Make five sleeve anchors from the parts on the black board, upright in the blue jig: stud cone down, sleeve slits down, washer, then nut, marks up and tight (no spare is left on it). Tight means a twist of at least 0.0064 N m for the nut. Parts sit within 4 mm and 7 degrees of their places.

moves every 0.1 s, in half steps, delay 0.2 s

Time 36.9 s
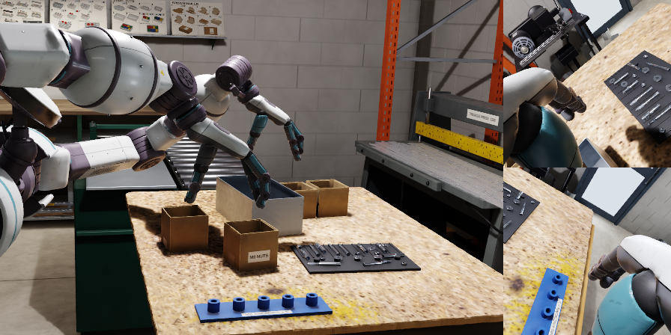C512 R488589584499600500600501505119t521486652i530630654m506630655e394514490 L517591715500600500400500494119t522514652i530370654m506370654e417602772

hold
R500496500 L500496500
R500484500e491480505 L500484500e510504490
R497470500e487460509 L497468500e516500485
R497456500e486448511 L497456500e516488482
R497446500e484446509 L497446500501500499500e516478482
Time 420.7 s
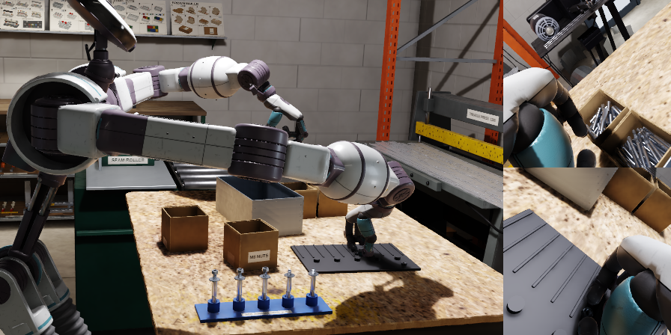C512 R577652681501600497468503595008t524538633i526578635m509554593e505567593 L532598789500600500400500500008t524462633i526421636m509446593e411557854

hold
Ri500501501
hold
Rt500501500i500499501
Rt500505500i500495500
hold
Rt500504500i501495500
Rt500503500i501495500
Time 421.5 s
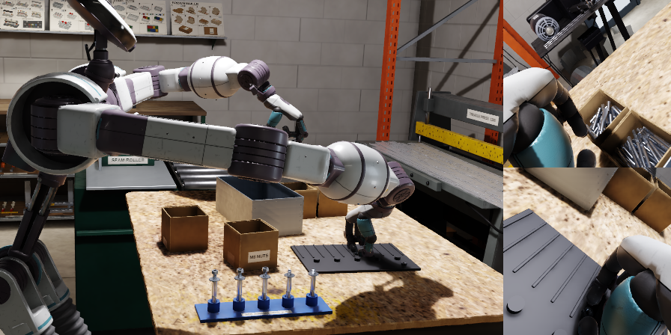C512 R577652681501600497468503595004t524540633i526575635m509554593e505567594 L532598789500600500400500500008t524462633i526421636m509446593e411557854

hold
R501502499t500499500i499500500
Rt500501499i500499499m500500498
Rt500502498i500498498m500499496
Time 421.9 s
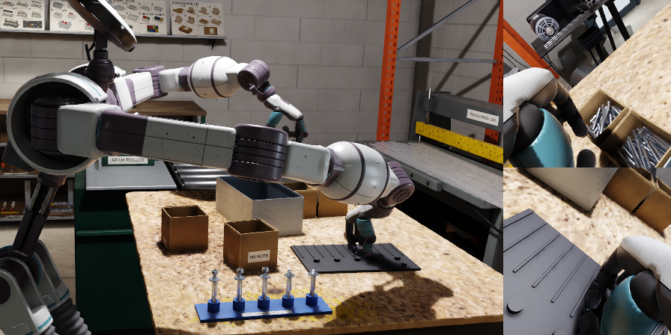C512 R577652681501600497468503595000t524543634i527571636m509554593e505567593 L532598789500600500400500500008t524462633i526421636m509446593e411557854

Rt500503499i500497499
Rt500503499m500500496
Rm500500496
Rm500500496
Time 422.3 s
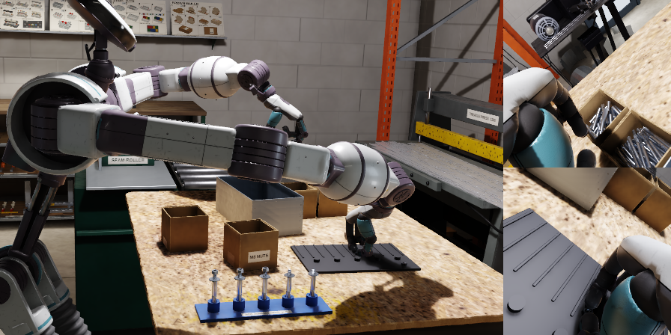C512 R577652680501600497468503595000t524543633i527571635m509553589e505567593 L532598789500600500400500500008t524462633i526421636m509446593e411557854

R500500500i500497499m500500496
R500496500
R500492500t501504499i501496499m500501497
R500484500
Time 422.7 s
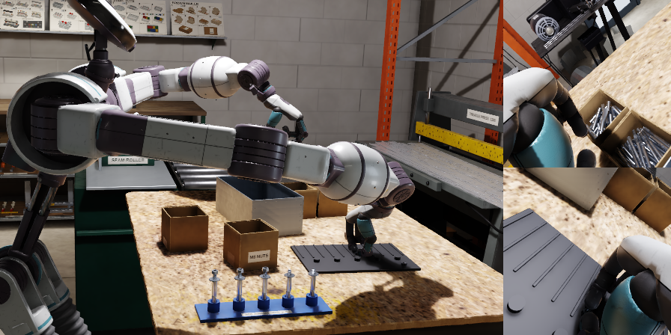C512 R577652681501600497468503595000t524543633i527571635m509554584e505567593 L532598789500600500400500500008t524462633i526421636m509446593e411557854

R500478500t500502499i500498499
R499462499m500500501
R497446494m500500502e498468489
R488422478500500503500e490452471
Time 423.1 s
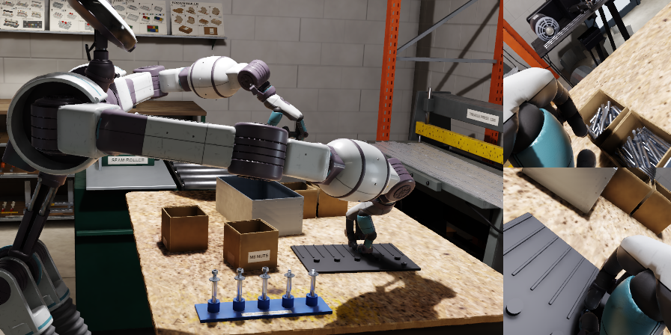C512 R577649681501600497468503595000t524543633i527571636m509555582e505566593 L532598789500600500400500500008t524462633i526421636m509446593e411557854

R477408461498502504500e482444454
R469402444e472442438
R463410431498502504500e465446431
R453436415497502506500t501503499i501497499e457462419
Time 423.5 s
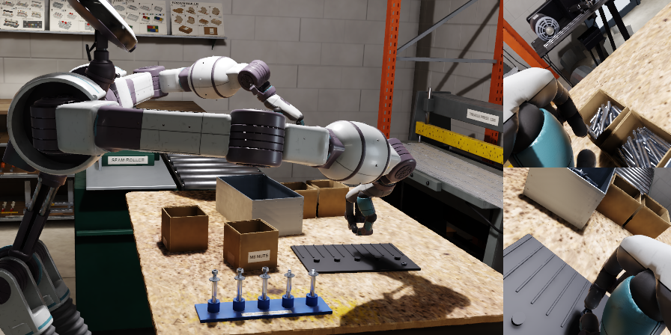C512 R574632675500600496469504595000t524543633i527571635m509555584e501553583 L532598790500600500400500500008t524462633i526421636m509446593e411557854

R447466402497504508500m500500499e449478411
R443488392497504508500t501504498i501496498m500500498e444490408
R441494391498502507500m500501497e438492410
R438500391498502507500m500501497e435498413
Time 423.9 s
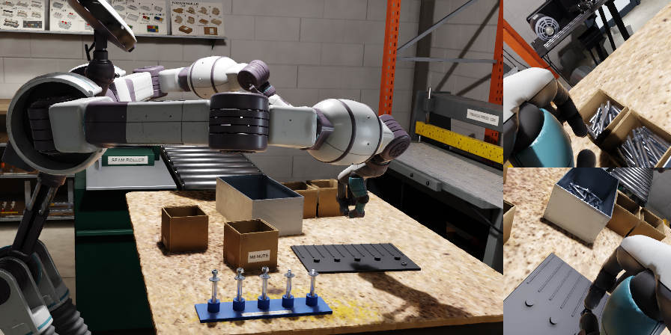C512 R563620656497600495471504595000t524543633i528570636m509555583e490547565 L532598790500600500400500500008t524462633i526421636m509446593e411557855

R438502391497504506500e433502417
R438504391496504507500m500500498e429502421
R441498391496504507500e426498427
R441502391497502508500e426504433
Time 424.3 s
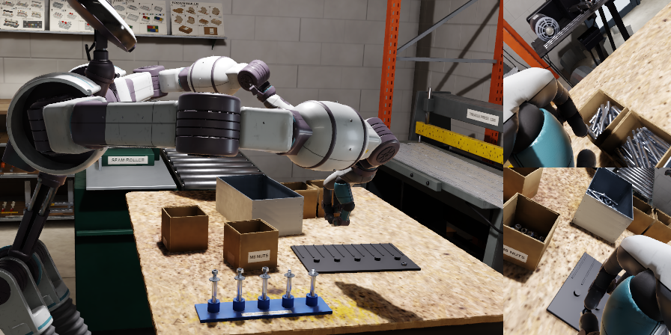C512 R550620633494600493473505596000t524543633i527570635m509556580e475547546 L532598789500600500400500500008t524462633i526421636m509446593e411557855

R440504392498502507500e423506435
R441502393497504506500
R444504396496504507500
R453516415495504510500
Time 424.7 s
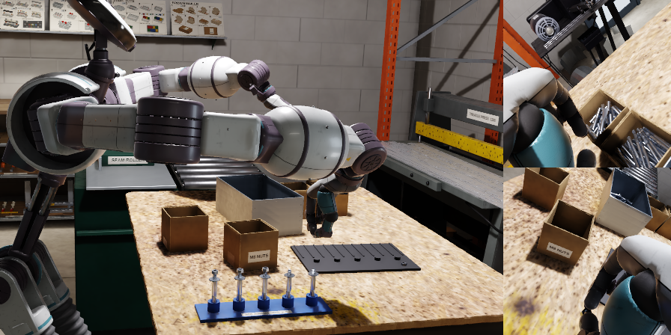C512 R538619611490599492475505597000t524543633i527570635m509556579e458548532 L532598789500600500400500500008t524462633i526421636m509446593e411557854

R467530438495504510500e465510478
R483542467e486508491
R495540489t500504499
R500524500t500502499i500498498m500500501
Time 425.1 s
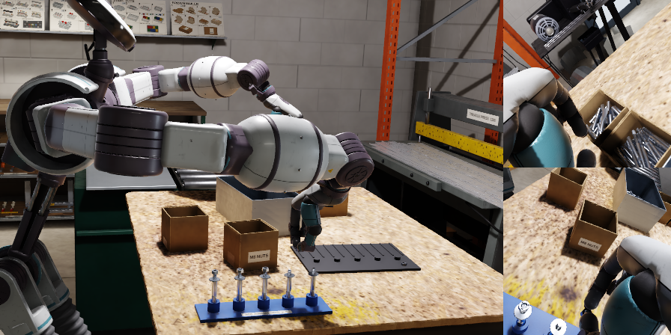C512 R528623595485598490477506597000t524543633i527570635m509556579e449551526 L532597789500600500400500500008t524462633i526421636m509446593e411557854

Ri500498499m500499503
R500500500m500499504
Rm500499504
Rm500500503
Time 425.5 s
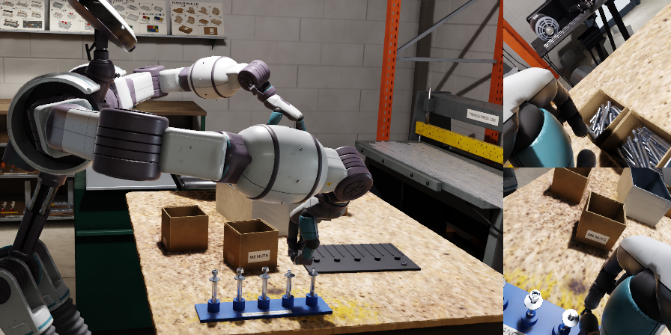C512 R528627594485598490477507597000t524543633i527570635m509555581e450552527 L532598789500600500400500500008t524462633i526421636m509446593e411557854

R496500498503500494500
R492500497505500490500
R487502495504500493500
R489502497
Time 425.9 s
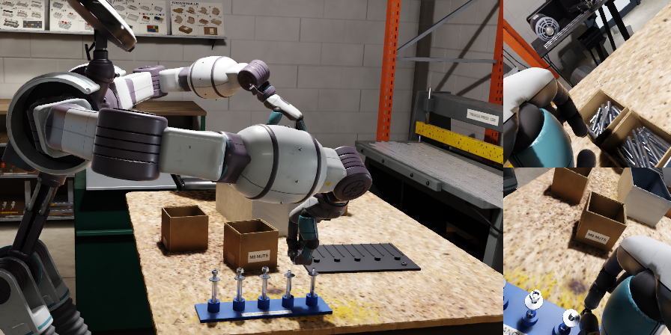C512 R528628594486599490477506597000t524543633i527570635m509554584e449552526 L532598789500600500400500500008t524462633i526421636m509446593e411557854

R490504498
R493506498
R496506498
R496506498
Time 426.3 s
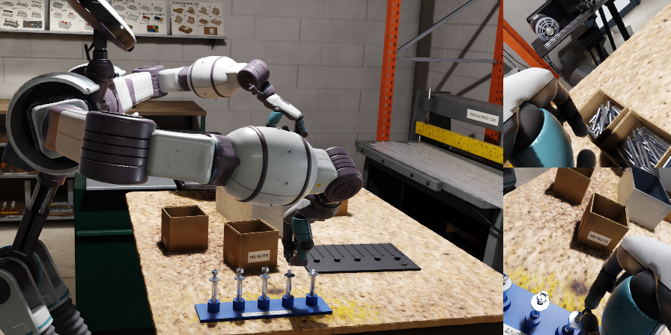C512 R525628594489599492477505597000t524543633i527570635m509555584e445553524 L532597789500600500400500500008t524462633i526421636m509446593e411557854

R497506500
hold
R500504500
R500506500
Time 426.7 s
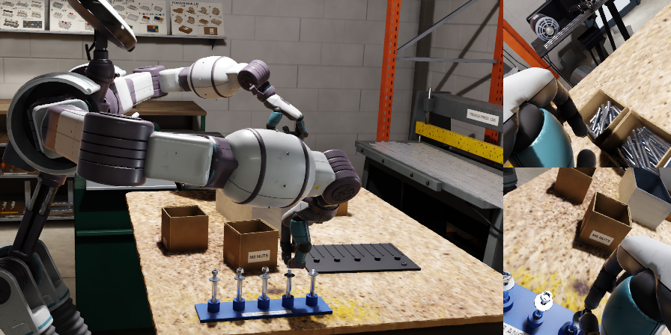C512 R525630593489599492477505597000t524543633i527570635m509555584e444554524 L532598789500600500400500500008t524462633i526421636m509446593e411557854

hold
R500504500
hold
R500500500
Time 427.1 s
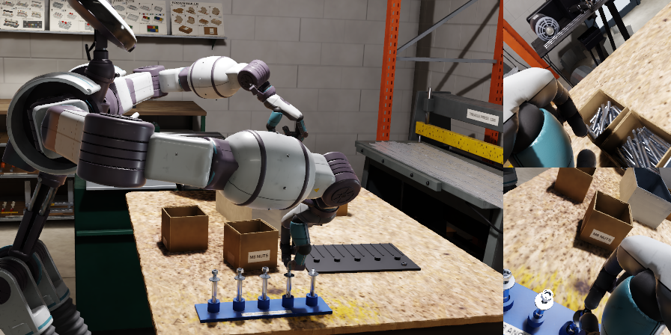C512 R525631593489599492477505597000t524543633i527570635m509555584e444554524 L532598789500600500400500500008t524462633i526421636m509446593e411557854

hold
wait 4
R500500500500502500500
R501500499500516500500
R500500497500530500500
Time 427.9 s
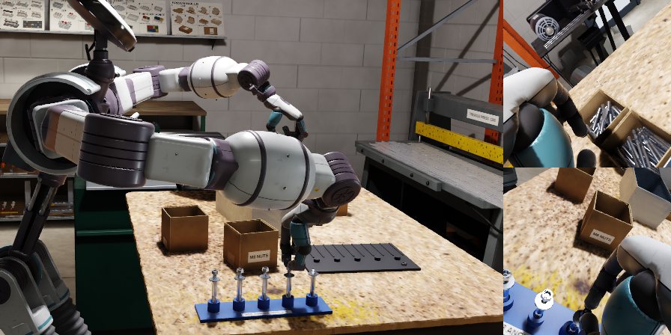C512 R525631593489599492478505597000t524543633i527570635m509555584e444554524 L532598789500600500400500500008t524462633i526421636m509446593e411557854

R500500497500538500500
R500500497501540499500
R500500497501540499500t500503499i500497498
R499500499501540499500i501497498m500500499
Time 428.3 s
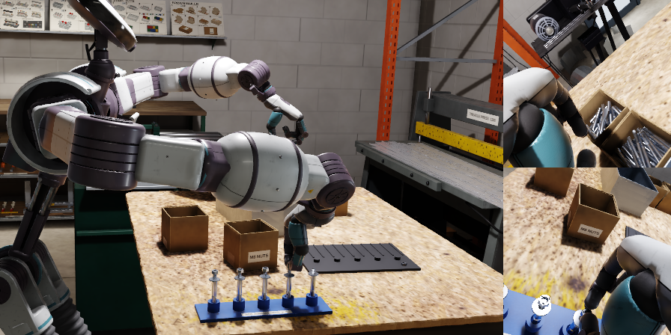C512 R525631593487599494499506600000t524543633i527570635m509555584e438555520 L532598789500600500400500500008t524462633i526421636m509446593e411557854

R500500497500540500500i501496498m500500497e461498485
R500500497500536500500t501504499
R501500499500522497500m500501497
Rt501505498m500501497
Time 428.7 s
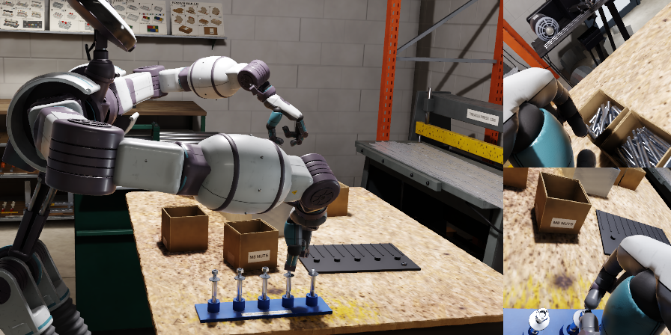C512 R525630593485599498528506596000t524543633i527570635m509555583e431555518 L532598789500600500400500500008t524462633i526421636m509446593e411557854

Rt500504498
Rt500503499i500497499m500500501
Rt500502499i500498499m500499503
R497496500m500499504
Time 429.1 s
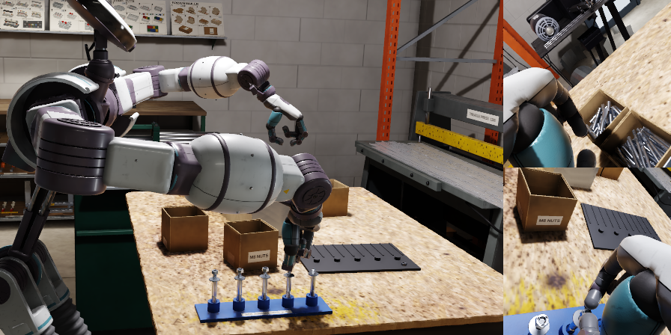C512 R525630593487599499534506594000t524543634i527570635m509556579e429556517 L532598789500600500400500500008t524462633i526421636m509446593e411557854

R497492500m500499503
R500490500
R500492500
hold
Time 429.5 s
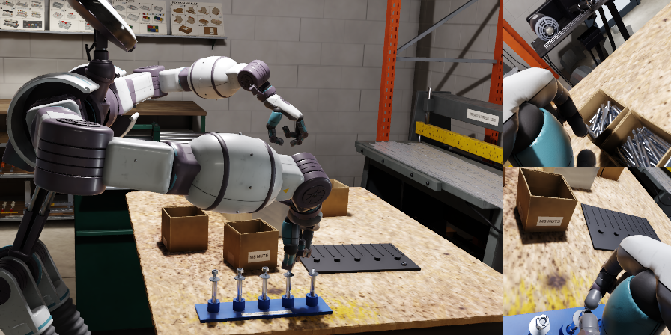C512 R525629593487599499534505594000t524543634i527570635m509554584e429556517 L532598789500600500400500500008t524462633i526421636m509446593e411557854

R500498500
hold
Rm500500501
hold
R500504500
R500508500
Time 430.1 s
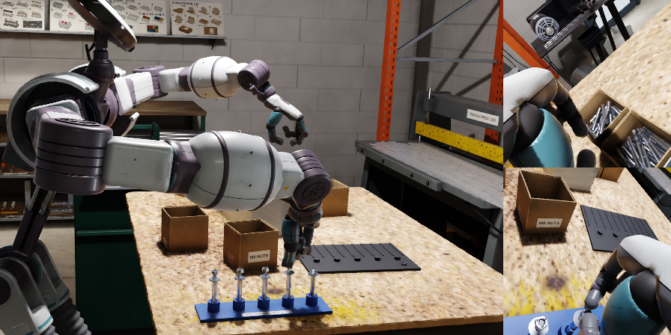C512 R525629593487599499534505594000t524543634i527570635m509554585e429556517 L532598789500600500400500500008t524462633i526421636m509446593e411557854

R500508500
R500506500
hold
hold
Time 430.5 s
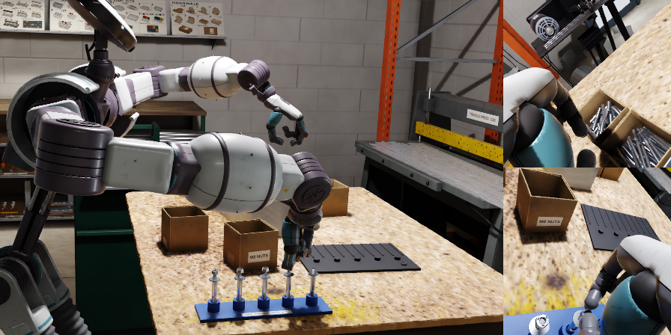C512 R525630593487599499534506594000t524543634i527570635m509554585e429556517 L532598789500600500400500500008t524462633i526421636m509446593e411557854

hold
Rt500501499i500499499
Rt500499500i500499500
Ri500501500
Rt500499500
Rt500498500i500503500m500500501
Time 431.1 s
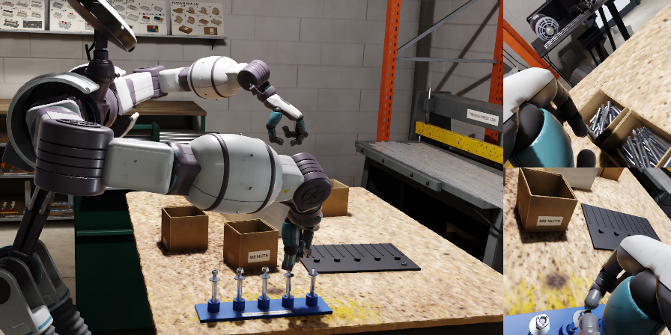C512 R525630593487599499534506594000t524542634i527570635m509554585e429556517 L532598789500600500400500500008t524462633i526421636m509446593e411557854

Rt500495500i499507500m500500504
Ri499507500m500500506
Rm499500506
Rt500499500
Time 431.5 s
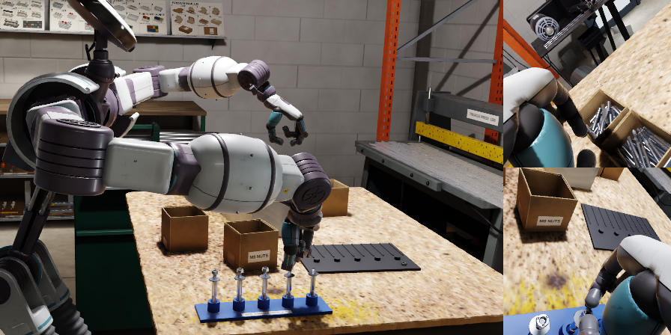C512 R525630593487599499534506594005t524539633i527575635m509554587e429556517 L532598789500600500400500500008t524462633i526421636m509446593e411557854

hold
Rm500500501
hold
R500498500
R501494501
R501478501
